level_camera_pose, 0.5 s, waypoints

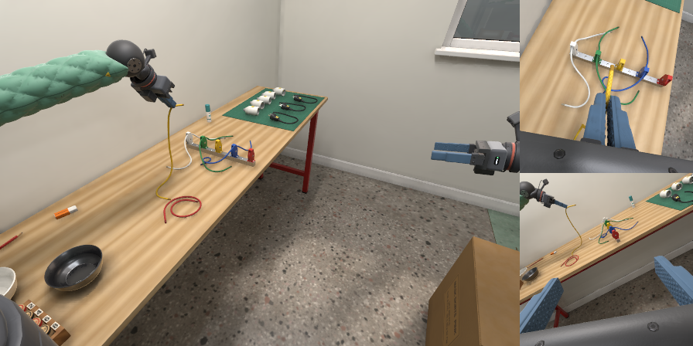R 452 340 576, -82 20 54, 58 24 78, 110. L -294 313 838, 23 78 58, 93 -1 -37, 5. Camera 1405, 0 58 82, 100 0 0
R613585394418520554558524578110 L427578459523578558593499463005

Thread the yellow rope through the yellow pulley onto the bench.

R613585394418520554558523578110 L439607470528574560591500458000
